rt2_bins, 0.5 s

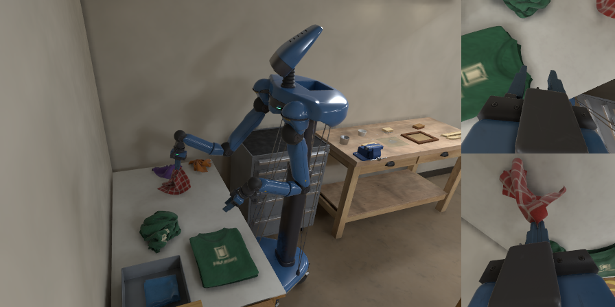R 624 -221 210, 13 0 -99, -93 34 -12, 3. L 395 179 172, 57 -28 -77, -43 -90 2, 45. Base. Camera 733 1431 1206, -24 -85 -48, -97 25 3

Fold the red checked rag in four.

0 125 155 187 129 82 128 255 141 81 125 110 86 96 133 128 128 128
